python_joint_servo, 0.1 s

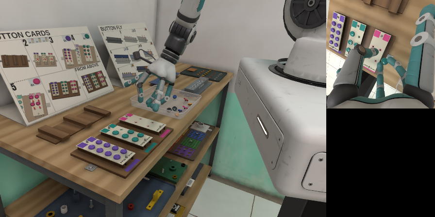R joints 58 38 117 48 37 42, 393 -318 84, 36 27 -89, -70 -55 -45, 32, tips 0 -22 146, 108 -35 134, 16 20 146, -15 19 146, -108 -35 134. Torso joints 780. Base. Camera 264 410 393, 9 -91 -41, -99 -13 8
arm.servo_j([1.011, 0.672, 2.036, 0.833, 0.654, 0.739])
arm.gripper.move(0.032)
arm.move_thumb(0.000, -0.022, 0.146)
arm.move_index(0.108, -0.035, 0.134)
arm.move_middle(0.016, 0.020, 0.146)
arm.move_ring(-0.015, 0.019, 0.146)
arm.move_little(-0.108, -0.035, 0.134)
torso.move(0.780)
base.move(0.000, 0.000, 0.000)

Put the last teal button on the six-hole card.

arm.servo_j([0.976, 0.689, 2.010, 0.785, 0.720, 0.674])
arm.gripper.move(0.029)
arm.move_thumb(0.000, -0.022, 0.145)
arm.move_middle(0.014, 0.019, 0.145)
arm.move_ring(-0.013, 0.018, 0.145)
